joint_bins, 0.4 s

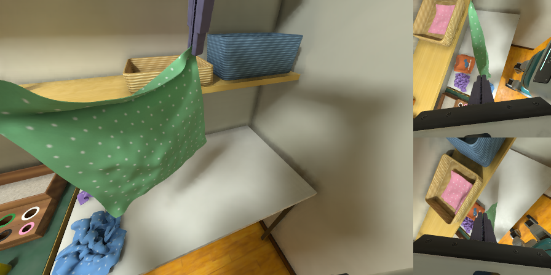R joints 130 19 -82 72 -73 102 114, 495 -66 1338, 36 13 -92, -76 -54 -37, 2. L joints 139 51 -74 107 -52 107 15, 325 181 1334, 33 -23 -92, -81 -57 -15, 2. Torso joints 399. Base. Head -12 40. Camera 153 -18 1377, 75 -16 -64, -21 -98 0

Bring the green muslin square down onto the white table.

119 128 122 131 115 122 95 2 124 117 120 137 137 110 176 2 128 128 128 128 128 128
